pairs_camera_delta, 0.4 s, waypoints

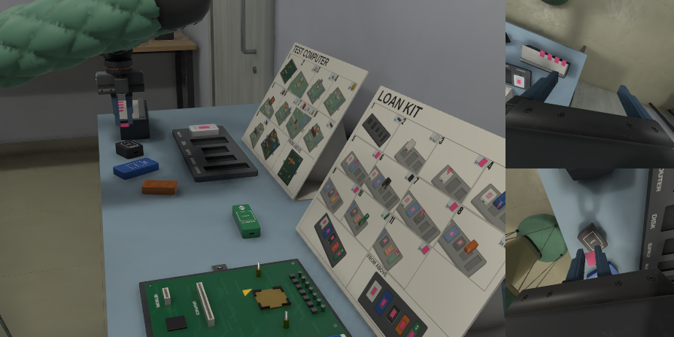R -326 -124 1344, 0 93 37, 96 -11 27, 19. L -530 -510 1608, 0 93 36, -41 -33 85, 110. Camera 466, 0 -93 -36

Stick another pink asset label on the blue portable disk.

R: position x=+31 y=+33 z=-61 rotation rx=-0.4 ry=+33.2 rz=+13.1 grip=-3 | L: position x=+0 y=+0 z=+0 rotation rx=+0.1 ry=+0.0 rz=+0.0
